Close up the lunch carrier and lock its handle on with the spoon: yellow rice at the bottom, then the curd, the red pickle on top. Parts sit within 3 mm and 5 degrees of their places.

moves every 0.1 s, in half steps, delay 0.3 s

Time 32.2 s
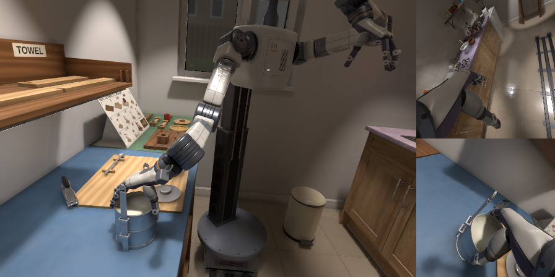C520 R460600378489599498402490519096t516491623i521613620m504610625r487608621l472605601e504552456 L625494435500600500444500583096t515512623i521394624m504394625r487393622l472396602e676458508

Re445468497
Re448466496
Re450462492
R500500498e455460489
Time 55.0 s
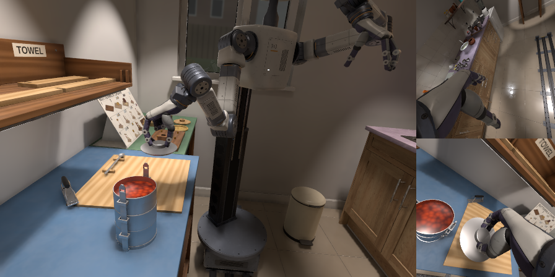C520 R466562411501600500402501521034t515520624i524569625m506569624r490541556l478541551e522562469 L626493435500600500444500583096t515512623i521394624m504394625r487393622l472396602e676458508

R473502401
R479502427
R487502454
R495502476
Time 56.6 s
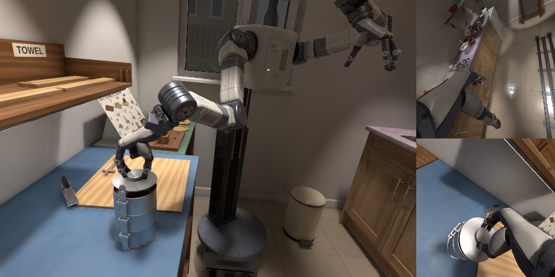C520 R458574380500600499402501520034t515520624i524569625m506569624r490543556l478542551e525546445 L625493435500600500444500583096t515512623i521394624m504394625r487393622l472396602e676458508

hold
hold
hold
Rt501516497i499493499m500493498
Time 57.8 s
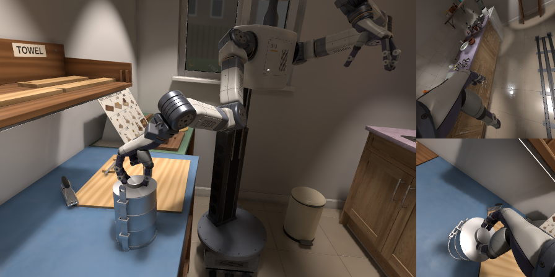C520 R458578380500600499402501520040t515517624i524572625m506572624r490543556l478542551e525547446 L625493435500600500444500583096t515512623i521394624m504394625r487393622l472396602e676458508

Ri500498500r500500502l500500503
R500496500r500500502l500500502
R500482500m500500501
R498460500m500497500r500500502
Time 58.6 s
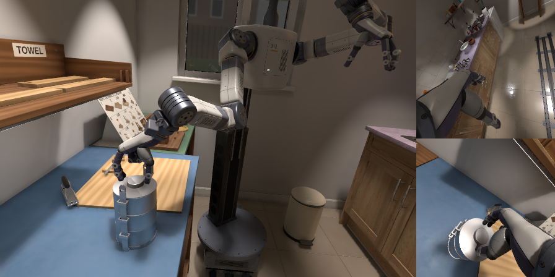C520 R458575380500600499402501520055t515513624i524581625m506584626r490541564l478540558e525546445 L625493435500600500444500583096t515512623i521394624m504394625r487393622l472396602e676458508

R425522537496476507500
R420554540496474507500
R422570543496474507500
R423574545496474507500
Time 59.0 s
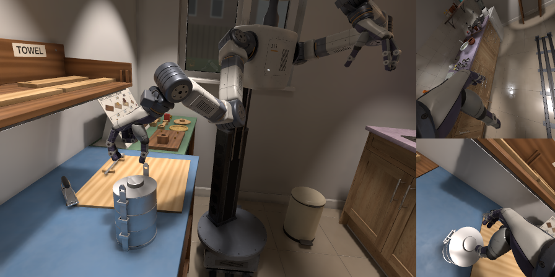C520 R453562383499600497401499514053t515513624i524581625m506581625r490541566l479539559e522545444 L626494435500600500444500583096t515512623i521394624m504394625r487393622l472396602e676458508

R425576548494474507500
R427574548494472507500
R424572550496470507500
R419566552496470507500
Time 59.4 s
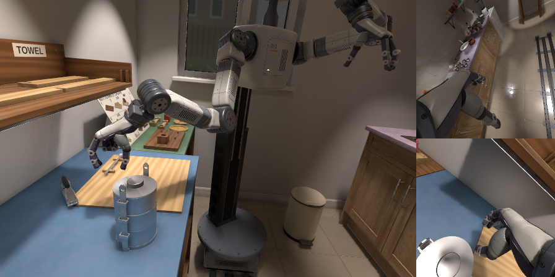C520 R437574391495600495400495497053t515513624i524581625m506581626r490540566l479539560e515554455 L625493435500600500444500583096t515512623i521394624m504394625r487393622l472396602e676458508

R415556553496468507500
R411548554494466509500e429510580
R408538556494464509500
R405530559494464507500
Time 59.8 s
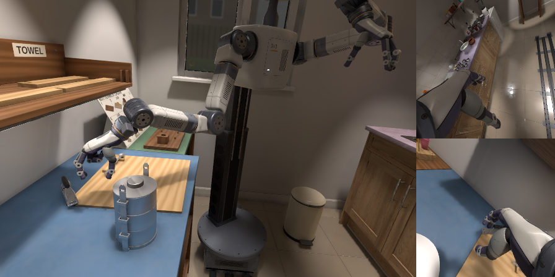C520 R422589400492599491403490477053t515513624i524581625m506581626r490540566l479539560e507559469 L625493435500600500444500583096t515512623i521394624m504394625r487393622l472396602e676458508

R406518555494466507500
R414512551494468507500
R433506539497476505500
R457504527497484503500
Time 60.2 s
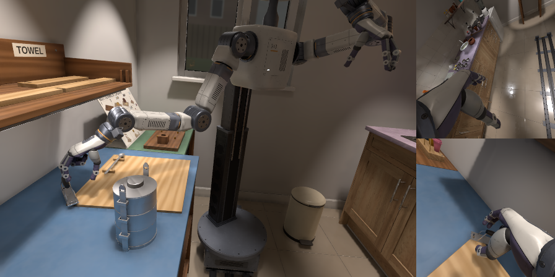C520 R404597411490598485412484455053t515513624i524581625m506581626r490540566l479539560e492560484 L625494435500600500444500583096t515512623i521394624m504394625r487393622l472396602e676458508

R478502513
hold
R500500500
hold
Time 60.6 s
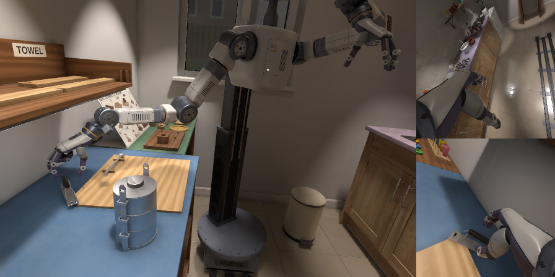C520 R390598419490598481422480441053t515513624i524581625m506581626r490540566l479539560e478554494 L625493435500600500444500583096t515512623i521394624m504394625r487393622l472396602e676458508

hold
hold
R498516493t500505501i500495501m500495500
R495532488501498502500
R496540491t500505500i500495500m500495500
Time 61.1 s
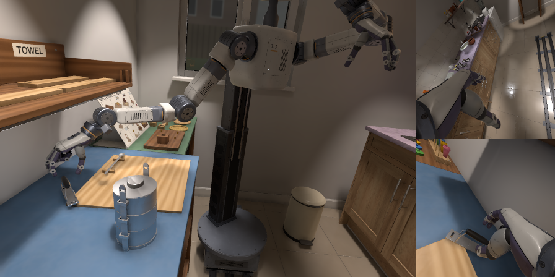C520 R389598420490598480422480440053t515513624i524581625m506581626r490540566l479539560e477553494 L625493435500600500444500583096t515512623i521394624m504394625r487393622l472396602e676458508

R497538495t500505500i500494500m500495500
R500524498t500505500i500494500m500495500
Rt500504500i500495500m500495500
Rt500505500i500494500m500495500
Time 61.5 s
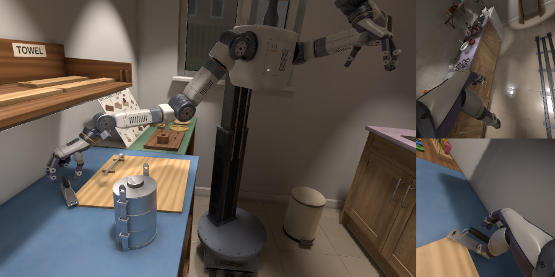C520 R388604418489598481423480439042t515518625i524576626m506575625r490540566l479539560e476553492 L625493435500600500444500583096t515512623i521394624m504394625r487393622l472396602e676458508

Rt500505500i500494500m500495500
Rt500505500i500494500m500495500
Rt500506500i500494500m500495500
Rt500506500i500494500m500494500
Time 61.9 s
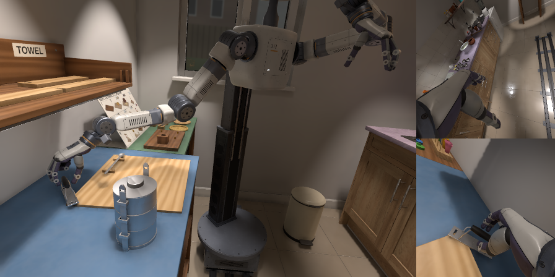C520 R388606418489598481423479439030t515524625i524568626m506569626r490540566l479539560e476552492 L625493435500600500444500583096t515512623i521394624m504394625r487393622l472396602e676458508

Rt500506500i500494500m500494500
Rt500506500i500499500m500494500
Rt500503499i499497499m500499499
Rt500508497i499495498m500497498r500501498l500501499
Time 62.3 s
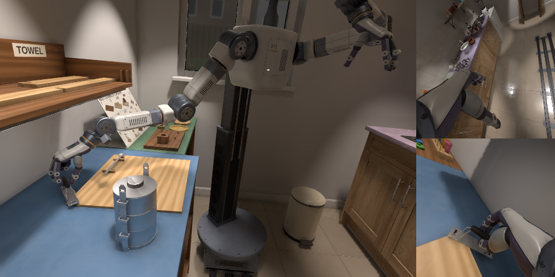C520 R388606418489598481423479440017t515530625i524561626m506562626r490540566l479539560e476552492 L625493435500600500444500583096t515512623i521394624m504394625r487393622l472396602e676458508

Rt501512496i499492498m500495497r500500497l501500497
Rt501514495i499492497m500494497r500500497
Rr500500497l501501497
Rm499493498r500500497l501500497
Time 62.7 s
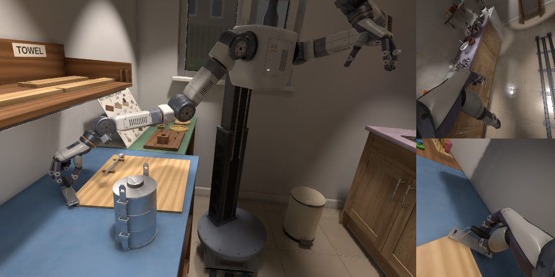C520 R388606418489598481423479440014t515532625i524560626m506561625r490540565l479539559e476552492 L625493435500600500444500583096t515512623i521394624m504394625r487393622l472396602e676458508

Rm499494498r500500497
Rr500500497l500500498
R500490500
R502472500500502500500t502514496r500501497l500500498
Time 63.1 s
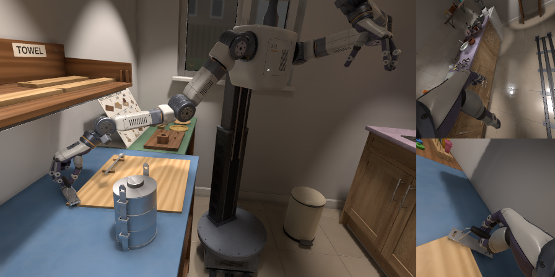C520 R388607418489598481423479440013t515532624i524559625m506560625r490540561l479539555e476552492 L625493435500600500444500583096t515512623i521394624m504394625r487393622l472396602e676458508

R518460492500506500500
R544456480500514500500l500501498
R574462468501522502500r499501499
R592468461503530505500
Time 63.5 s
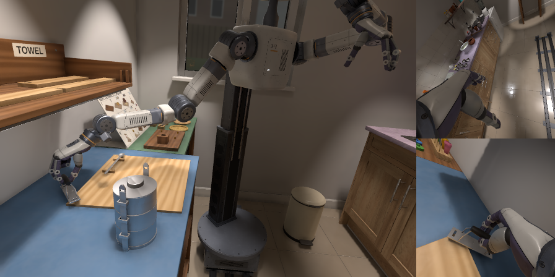C520 R389603418489598481423479440013t515532624i524559625m506560625r491540558l479539553e477553492 L625493435500600500444500583096t515512623i521394624m504394625r487393622l472396602e676458508

R601470457503534505500
R603468455501536504500r500501499l500501499
R599460456501534504500
R592446459503534505500
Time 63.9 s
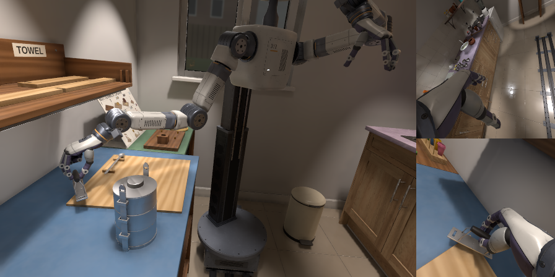C520 R403596412484597484414478453013t515532624i524559625m506560625r490541557l479541552e490560488 L625493435500600500444500583096t515512623i521394624m504394625r487393622l472396602e676458508

R580428466503534505500
R571416470503534505500
R564406472503532503500
R560404473503530503500
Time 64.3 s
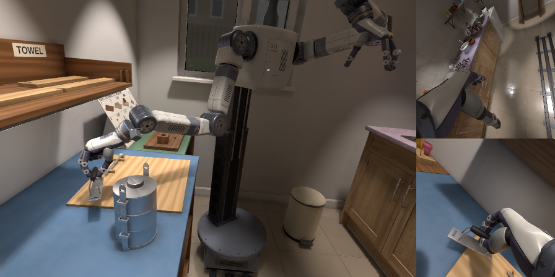C520 R421587404478597489407476474013t515532624i524559625m506560625r490542556l478541551e511563475 L625493435500600500444500583096t515512623i521394624m504394625r487393622l472396602e676458508

R558402475503530503500
R558406473503530505500
R565418462503530505500
R573440446503528503500
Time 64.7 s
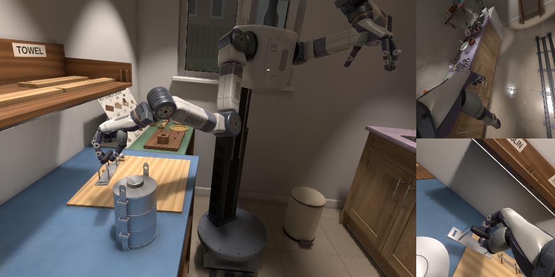C520 R434569399473596496404473495013t515532624i524559625m506560625r490542556l478541551e523558462 L625493435500600500444500583096t515512623i521394624m504394625r487393622l472396602e676458508

R576464432501526502500
R573484427501522502500
R561498437501516502500
R544502455502510500500
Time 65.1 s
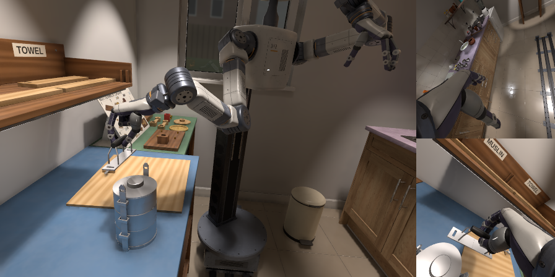C520 R447555391471596503405471514013t515532624i524559625m506560625r490542556l478541551e530550450 L625493435500600500444500583096t515512623i521394624m504394625r487393622l472396602e676458508

R527502474500506500500
R513500489
hold
hold
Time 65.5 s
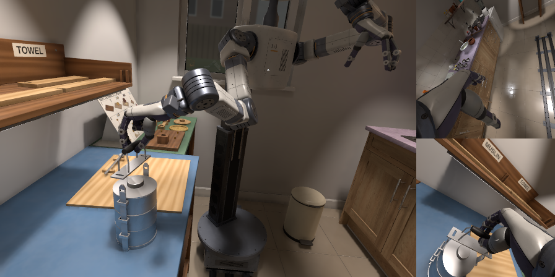C520 R458554380470595507408469523013t515532624i524559625m506560625r490542556l478541551e533542442 L625494435500600500444500583096t515512623i521394624m504394625r487393622l472396602e676458508

hold
R500512500502498499500
R498524500506498499500
R498528500
R498526500
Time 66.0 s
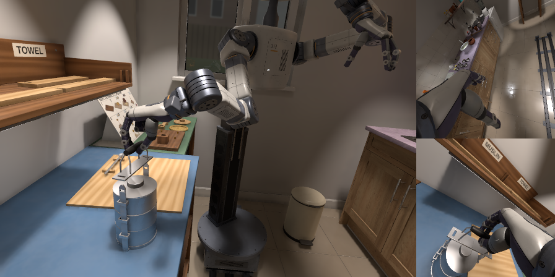C520 R459554380470595507408469524013t515532624i524559625m506560625r490542556l478541551e534541441 L625493435500600500444500583096t515512623i521394624m504394625r487393622l472396602e676458508

R500524500
R502524500t503514496m500493497r500501500
R502522500
R502520500
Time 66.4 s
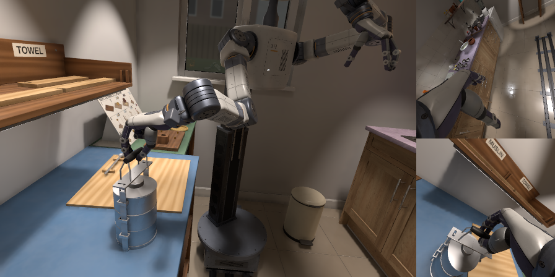C520 R459560380470595509408469522013t515532624i524559625m506560625r490542556l478541551e533542442 L625493435500600500444500583096t515512623i521394624m504394625r487393622l472396602e676458508

R500514500
hold
hold
hold
